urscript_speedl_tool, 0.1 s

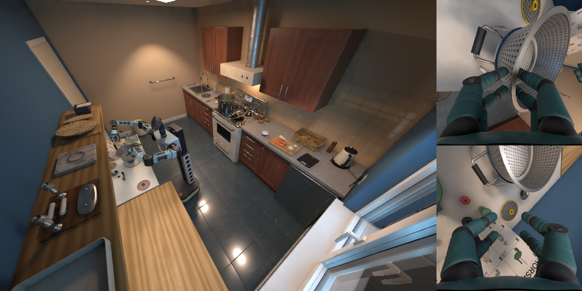R -1262 1081 1324, 5 80 -60, 6 -60 -80, 38, tips 19 -27 131, 19 27 131, -19 27 131, -19 -27 131. L -1011 1150 1164, -56 77 30, -68 -63 36, 5, tips 18 12 131, 19 -9 130, -19 -10 130, -19 11 131. Base. Camera 1330, 0 66 75, 100 0 0

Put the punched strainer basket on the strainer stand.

speedl(in_tool([0.000, 0.000, 0.000, 0.00, 0.00, 0.00]), a=5) # right
rq_move(169) # right
set_thumb([0.000, 0.000, 0.000]) # right
set_index([0.000, 0.000, 0.000]) # right
set_middle([0.000, 0.000, 0.000]) # right
set_ring([0.000, 0.000, 0.000]) # right
speedl(in_tool([0.000, 0.000, 0.000, 0.00, 0.00, 0.00]), a=5) # left
rq_move(168) # left
set_thumb([0.000, 0.015, 0.003]) # left
set_index([0.000, -0.016, 0.005]) # left
set_middle([0.000, -0.011, 0.005]) # left
set_ring([0.000, 0.012, 0.004]) # left
set_base([0.000, 0.000, 0.00])
